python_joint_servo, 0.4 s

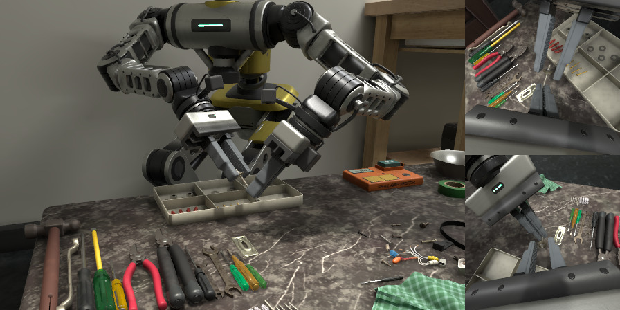R joints 67 -12 -78 56 -110 42 163, 499 264 518, 23 72 -66, 97 -23 8, 23. L joints 31 52 -23 86 86 -76 -86, 507 303 496, 29 -54 -79, -94 -1 -34, 2. Torso joints 18. Camera 1112 553 739, -87 -42 -27, -44 90 0
right.servo_j([1.169, -0.214, -1.366, 0.970, -1.921, 0.730, 2.851])
right.gripper.move(0.023)
left.servo_j([0.544, 0.908, -0.397, 1.499, 1.508, -1.331, -1.500])
left.gripper.move(0.002)
torso.move(0.018)

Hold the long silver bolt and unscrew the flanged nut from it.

right.servo_j([1.228, -0.205, -1.468, 0.969, -1.827, 0.671, 1.916])
right.gripper.move(0.000)
left.gripper.move(0.000)
